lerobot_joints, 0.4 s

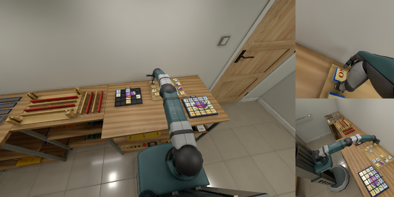R joints 2 80 34 28 15, 862 -10 43, 4 16 -99, 97 -25 0, 35, tips 15 13 124, 15 81 125, 6 43 74. Torso joints 650. Base. Head -8 51. Camera 16 162 796, 62 -9 -78, -14 -99 0
{"j1.pos": 2.3, "j2.pos": 80.1, "j3.pos": 33.8, "j4.pos": 28.2, "j5.pos": 15.1, "grip.pos": 36, "thumb_x.pos": 14.8, "thumb_y.pos": 12.5, "thumb_z.pos": 124.5, "index_x.pos": 15.1, "index_y.pos": 81.3, "index_z.pos": 125.4, "middle_x.pos": 6.3, "middle_y.pos": 43.2, "middle_z.pos": 74.1, "t1.pos": 649.7, "forward.pos": 0.0, "left.pos": 0.0, "turn_left.pos": 0.0, "pan.pos": -8.1, "tilt.pos": 51.0}

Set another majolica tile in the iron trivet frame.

{"j1.pos": 2.4, "j2.pos": 80.8, "j3.pos": 33.0, "j4.pos": 28.3, "j5.pos": 15.1, "grip.pos": 36, "thumb_x.pos": 14.9, "thumb_y.pos": 12.6, "thumb_z.pos": 124.5, "index_x.pos": 15.2, "index_y.pos": 81.5, "index_z.pos": 125.5, "middle_x.pos": 6.3, "middle_y.pos": 43.2, "middle_z.pos": 73.4, "t1.pos": 649.7, "forward.pos": 0.0, "left.pos": 0.0, "turn_left.pos": 0.0, "pan.pos": -8.1, "tilt.pos": 51.0}
